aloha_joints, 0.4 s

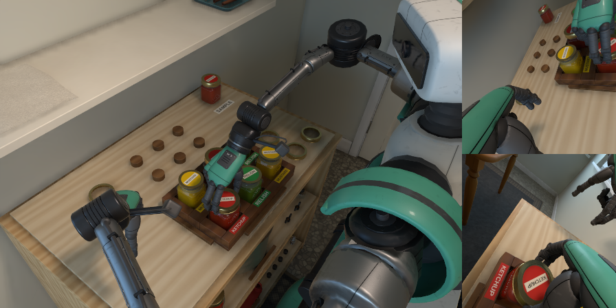R joints 102 22 -106 105 91 -38 -2, 398 112 121, -1 0 -100, 11 99 0, 67, tips 14 6 125, 24 88 126, 7 88 125, -10 41 57, -22 41 52. L joints 79 89 -71 110 107 -56 -30, 464 339 189, 0 0 -100, -71 71 0, 90, tips 15 6 124, 24 -99 126, 6 -99 126, -10 -40 66, -22 -39 59. Torso joints 230. Base. Camera 76 574 812, 41 -60 -69, -81 -59 4
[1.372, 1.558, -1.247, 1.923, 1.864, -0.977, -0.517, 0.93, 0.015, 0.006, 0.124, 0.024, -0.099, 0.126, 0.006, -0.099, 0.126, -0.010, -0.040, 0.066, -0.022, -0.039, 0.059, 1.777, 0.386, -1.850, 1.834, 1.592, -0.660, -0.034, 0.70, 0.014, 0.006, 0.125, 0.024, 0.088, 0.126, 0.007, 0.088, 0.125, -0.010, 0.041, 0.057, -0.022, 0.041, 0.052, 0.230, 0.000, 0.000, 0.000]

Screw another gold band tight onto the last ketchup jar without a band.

[1.371, 1.560, -1.248, 1.924, 1.865, -0.976, -0.519, 0.93, 0.015, 0.005, 0.124, 0.024, -0.099, 0.126, 0.006, -0.099, 0.126, -0.010, -0.040, 0.065, -0.021, -0.039, 0.059, 1.678, 0.359, -1.765, 2.005, 0.895, -1.018, 1.079, 0.54, 0.019, 0.036, 0.120, 0.022, 0.073, 0.124, 0.007, 0.075, 0.123, -0.010, 0.043, 0.056, -0.021, 0.042, 0.051, 0.230, 0.000, 0.000, 0.000]
